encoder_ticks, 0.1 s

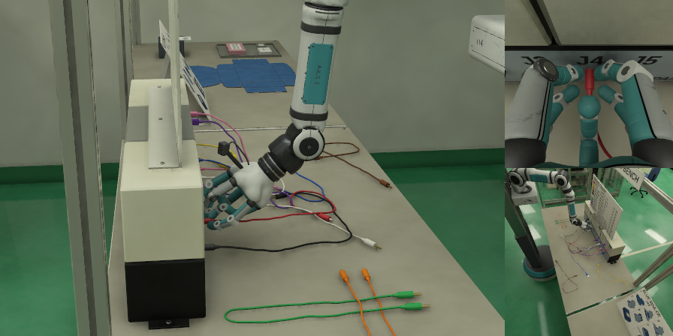R joints 27 79 95 151 45 -32, 644 -197 68, 77 0 -64, -52 -59 -62, 29, tips 0 -25 146, 23 -8 147, 12 17 146, 13 -17 93, -20 -7 147. Torso joints 970. Base. Camera 737 1249 716, -11 -93 -35, -99 12 0
2352,2944,3128,3760,2555,1683,29,0,-25,146,23,-8,147,12,17,146,13,-17,93,-20,-7,147,970,0,0,2048

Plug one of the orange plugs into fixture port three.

2356,2931,3146,3759,2560,1680,29,0,-24,146,23,-8,147,12,17,146,13,-17,94,-20,-6,146,970,0,0,2048
